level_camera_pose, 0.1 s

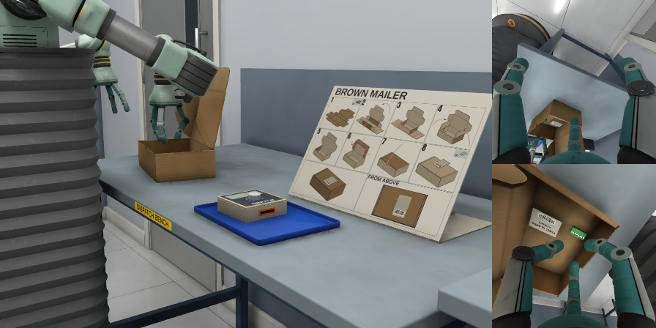R -225 209 1428, 1 100 1, -93 1 -37, 38, tips 0 -27 146, 24 14 147, -23 13 147. L -481 166 1773, 12 99 -7, -1 8 100, 142, tips 0 82 147, 71 -41 147, -72 -41 146. Base. Camera 1125, 0 20 98, 100 0 0
R444552607501600501407501463038t500500500i500500500m500500500 L380542693512599493499508600142t500500500i500500500m500500500 B500500500

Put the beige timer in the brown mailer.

R444548607500600500407500463037m499501500 L380542693512599493499507600142
